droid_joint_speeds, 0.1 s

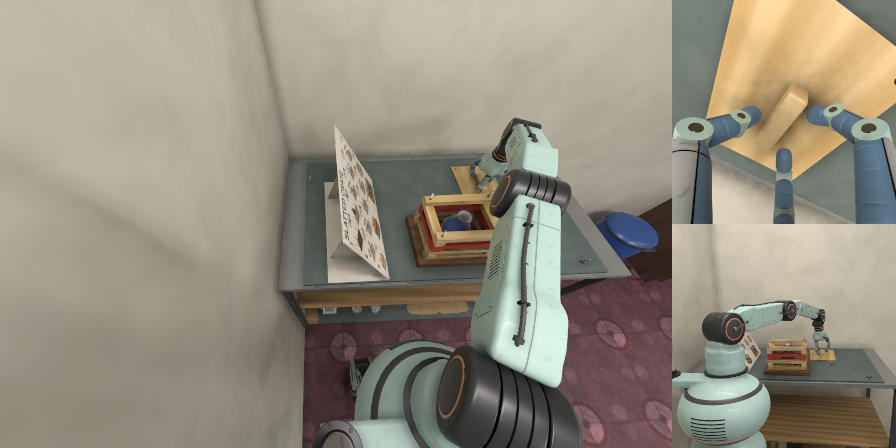R joints 30 78 26 2 60 -120, 655 -388 46, 18 -10 -98, 2 99 -10, 52, tips 0 -34 147, 29 17 146, -30 17 147. Torso joints 319. Base. Camera 38 206 737, 54 -3 -84, -5 -100 0

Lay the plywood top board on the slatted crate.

[0.00, -0.01, 0.03, 0.00, -0.03, 0.00, 0.63, 0.000, 0.000, 0.000, 0.000, 0.000, 0.000, 0.000, 0.000, 0.000, 0.000, 0.000, 0.000, 0.00]
